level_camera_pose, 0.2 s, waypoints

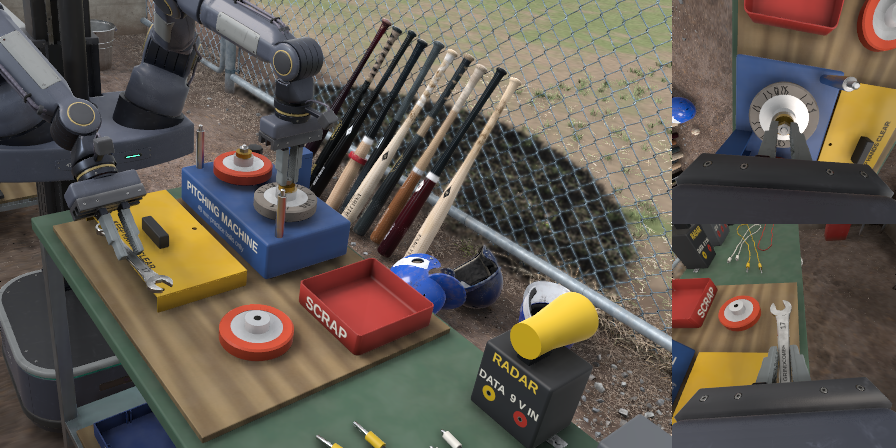R -260 608 913, 50 66 -56, -74 0 -67, 17. L -26 567 1143, 0 100 0, -76 0 -65, 16. Base. Camera 736, 6 50 87, 99 -11 0
R435652478550566444426500433017 L494642536500600500424500435016 B500500500

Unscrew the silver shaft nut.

R435652478550566444426500433000 L493642536500600500424500435028
